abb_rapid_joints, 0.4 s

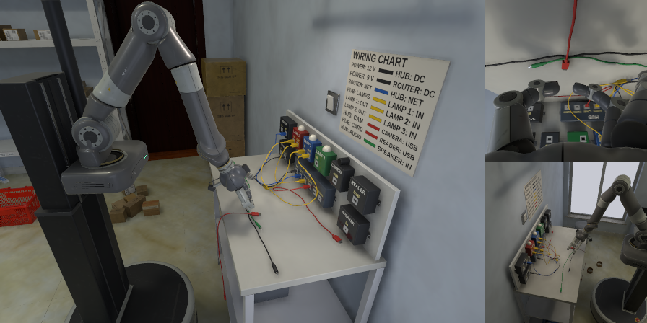R joints -5 31 -11 133 -34 -20 -50, 573 -12 73, 49 7 -87, -6 100 4, 22, tips 0 -23 158, 30 124 157, 0 21 160, -30 124 157. Torso joints 780. Camera 507 -860 671, 4 89 -45, 100 -4 -1
MoveAbsJ [-5.3,30.9,-10.9,133.5,-34.3,-20.1,-49.6], vmax, fine, tool0;
g_MoveTo 21.6;
Set_thumb [0.0,-23.4,157.8];
Set_index [30.3,124.5,156.8];
Set_middle [0.0,21.4,160.4];
Set_ring [-30.3,124.4,156.9];
Set_torso [779.6];

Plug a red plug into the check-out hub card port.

MoveAbsJ [-6.1,31.9,-11.7,133.3,-32.8,-21.1,-50.1], vmax, fine, tool0;
g_MoveTo 21.2;
Set_thumb [0.0,-23.6,157.9];
Set_index [30.3,124.5,156.7];
Set_middle [0.0,21.5,160.3];
Set_ring [-30.3,124.1,157.6];
